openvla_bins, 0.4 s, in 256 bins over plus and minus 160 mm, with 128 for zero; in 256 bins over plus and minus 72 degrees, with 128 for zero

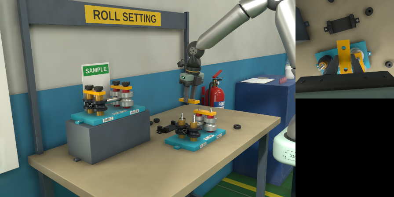R 190 1 1208, -8 94 32, 79 -14 60, 32. Base. Camera 1272, -3 -98 -20

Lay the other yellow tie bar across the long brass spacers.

113 146 55 129 113 125 50 128 128 128
